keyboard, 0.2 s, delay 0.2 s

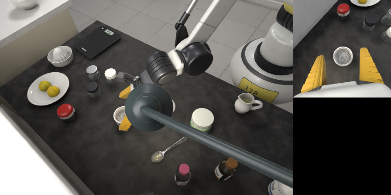R -145 606 355, -58 82 -4, -7 0 100, 111. Camera 666, -7 82 57, 100 9 0

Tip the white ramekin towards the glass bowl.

> a2 f14
